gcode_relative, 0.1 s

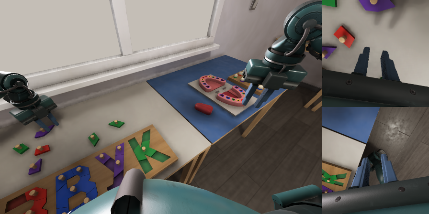R 341 -346 237, 0 0 -100, -53 -85 0, 24. L 512 377 76, -1 0 -100, 78 -62 -1, 24. Base. Camera 110 -15 488, 71 -14 -69, -19 -98 0

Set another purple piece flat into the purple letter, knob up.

T2 G91 G1 X9.1 Y21.1 Z-4.1 A0.1 B0.1 C-0.7 S23.9
